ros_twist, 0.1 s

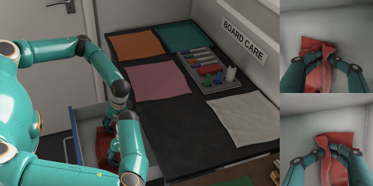R 419 -83 700, -17 1 -98, -98 12 17, 9, tips 0 -12 141, 12 14 144, -12 14 144. L 438 80 700, -17 0 -98, 98 -6 -17, 7, tips 0 11 141, 12 -14 144, -12 -13 144. Base. Camera 323 -682 1622, 21 70 -68, 95 -30 -1

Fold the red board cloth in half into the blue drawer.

right_twist: {linear: {x: 0.000, y: 0.000, z: 0.000}, angular: {x: -0.03, y: 0.04, z: 0.00}}
right_gripper: {position: 0.017}
right_thumb: {thumb_x: 0.000, thumb_y: -0.026, thumb_z: 0.008}
right_index: {index_x: 0.000, index_y: 0.023, index_z: 0.003}
right_middle: {middle_x: 0.000, middle_y: 0.023, middle_z: 0.004}
left_twist: {linear: {x: -0.005, y: 0.002, z: 0.003}, angular: {x: -0.04, y: 0.04, z: 0.00}}
left_gripper: {position: 0.016}
left_thumb: {thumb_x: 0.000, thumb_y: 0.030, thumb_z: 0.008}
left_index: {index_x: 0.000, index_y: -0.024, index_z: 0.006}
left_middle: {middle_x: 0.000, middle_y: -0.028, middle_z: 0.006}
cmd_vel: {linear: {x: 0.000, y: 0.000}, angular: {z: 0.00}}
